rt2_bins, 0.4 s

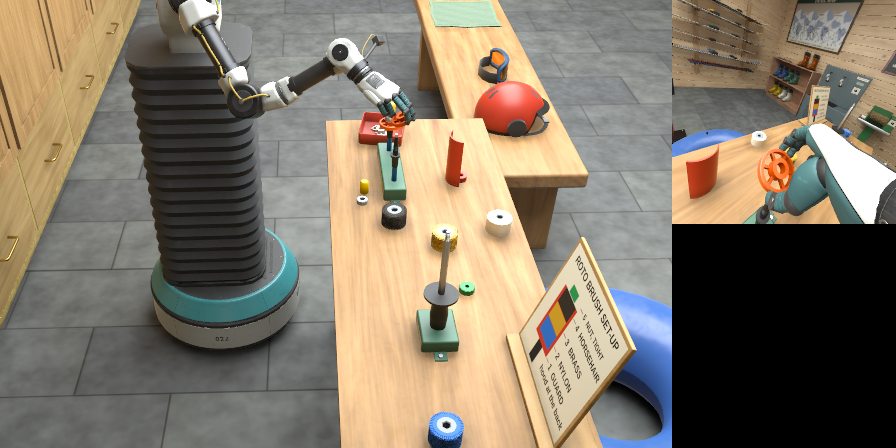R 570 -502 1131, 44 -2 -90, 49 -83 26, 58, tips 15 10 125, 23 84 126, 6 82 125, -10 41 59, -22 41 54. Base. Camera 309 -2299 2152, 4 79 -61, 100 -5 0

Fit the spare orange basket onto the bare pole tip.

0 123 134 116 129 181 140 139 128 128 128 128 128 128 128 128 128 128 128 128 128 128 128 128 128 128
